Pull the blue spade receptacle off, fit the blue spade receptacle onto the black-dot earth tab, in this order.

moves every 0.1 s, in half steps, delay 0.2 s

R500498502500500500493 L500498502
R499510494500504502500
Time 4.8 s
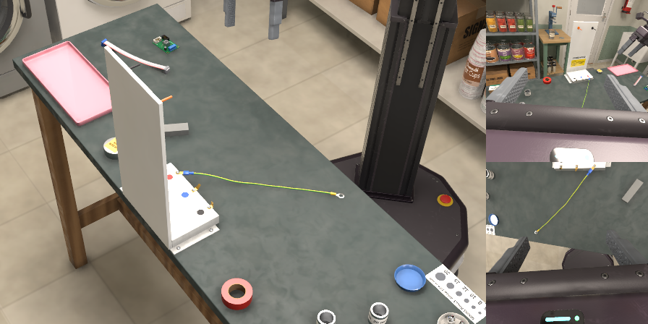C546 R511734561499593462431527567110e500659661 L622703507403516482481496598110e720734573

R495530483501508506478
R488552468502514508500 L502500502
R481572455502522512461
R478578451501524516500
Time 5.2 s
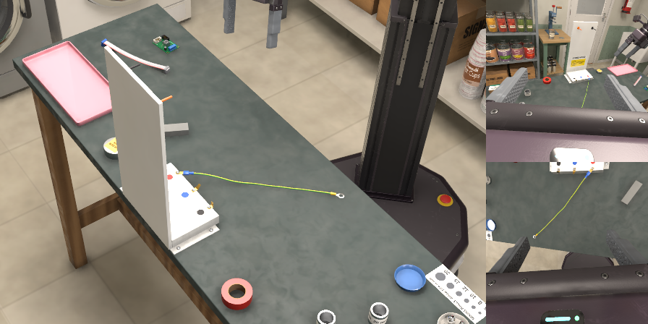C546 R510739558495593463433524570110e497660657 L622703507403516482481496598110e720734573

R479576455501524516500
R481566463501524514460
R486546478500518510470
R492528489502512508500
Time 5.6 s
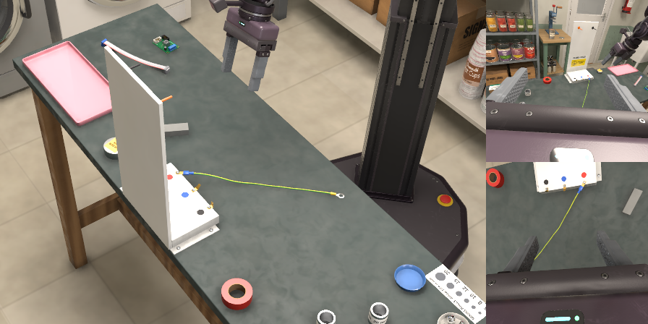C546 R505756547479592467445517582076e485677636 L622704506403516482481496598110e720734573

R494520491501508506500e500544467
R494520489501508506500e498516468
R494520489499508506500e500506469
R494520489499508506500e502508469
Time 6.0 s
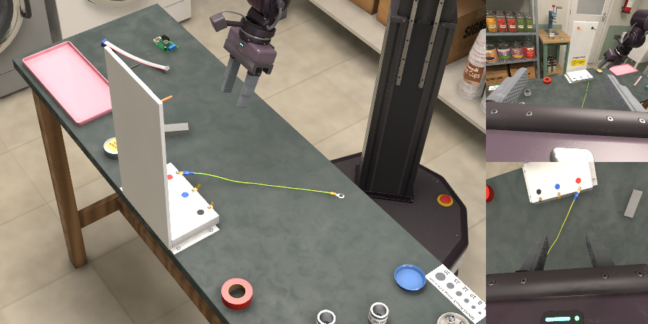C546 R503763544471591470452513587053e484694626 L622703507403516482481496598110e720734574

R492520491501508506500e502510469
R491530487501512506481e506510456
R484546481502520510500e508508435
R479554474503526514465e513510418
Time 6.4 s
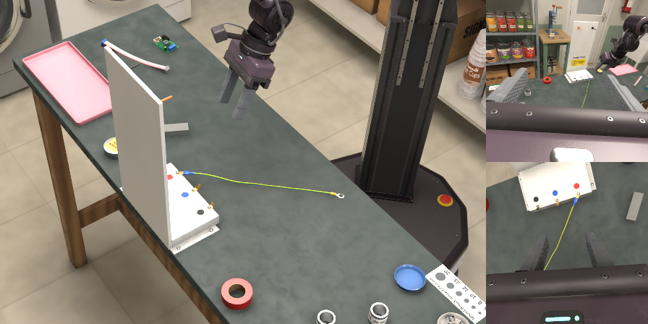C546 R501768541465590473457511590053e484696620 L622703507403516482481496598110e720734574

R475560474503528518500e521504406
R473562479504530520500e530504401
R473554485502532520500e536502403
R472550491503532518500e541498408
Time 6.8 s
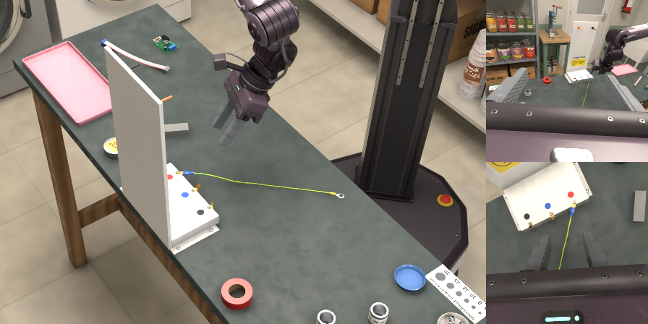C546 R496780535453586482472505596045e487697604 L622703507403516482481496598110e720734574

R473540497503528518500e545494416
R478530500503524516500e544500430
R482522501500518510500e532504455
R484518503501510506500e519504474
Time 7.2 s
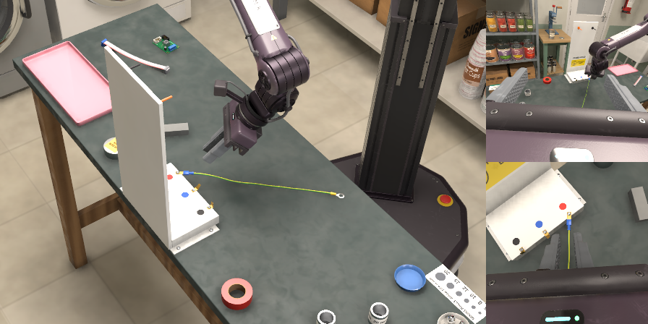C546 R489792532437578498497500600018e495696584 L622703507403516482481496598110e720734574

R491510504500504502500
hold
hold
hold
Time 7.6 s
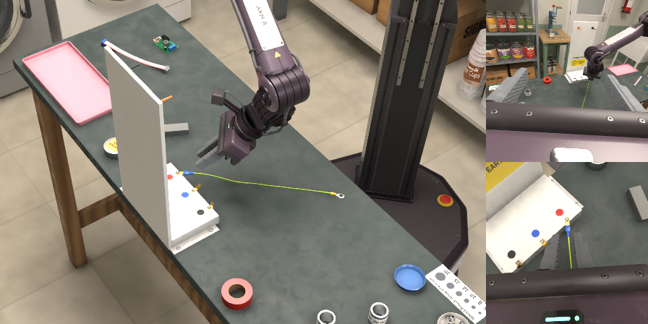C546 R486795532434575503505500600018e500697578 L622703507403516482481496598110e720734574

hold
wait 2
R503498504
hold
hold
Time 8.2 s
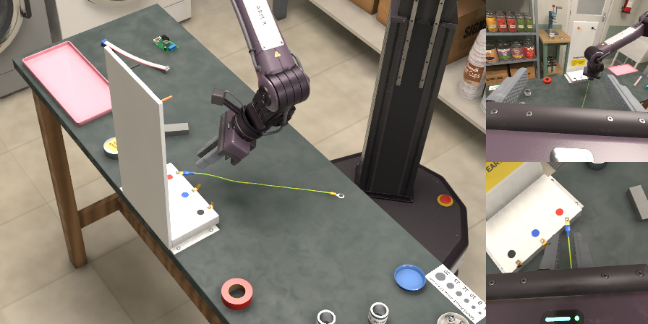C546 R486795532434575503505500600018e500697578 L622703507403516482481496598110e720734574

hold
R493510503500496500500
R483522505500494500500
R478528504500496500500
R478528504500496500496
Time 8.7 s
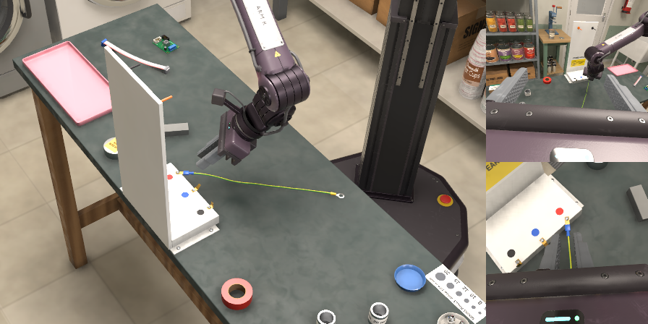C546 R486796532434575502503500600018e499697578 L622703507403516482481496598110e720734574

R480524504
R484518503500498500500
R490510502
R492506502498500500494
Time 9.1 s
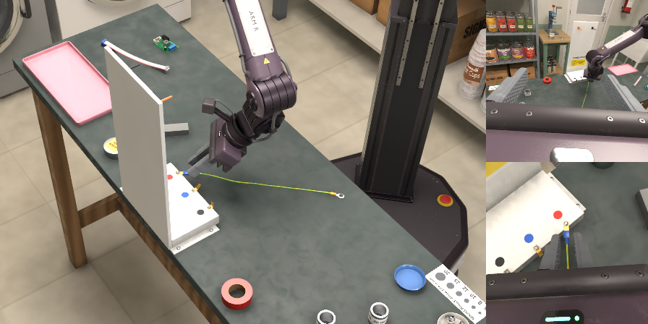C546 R481802533434575501500500600018e499700580 L622703507403516482481496598110e720734574

R494506501
R496506503
R498502502
R496502503500500500490
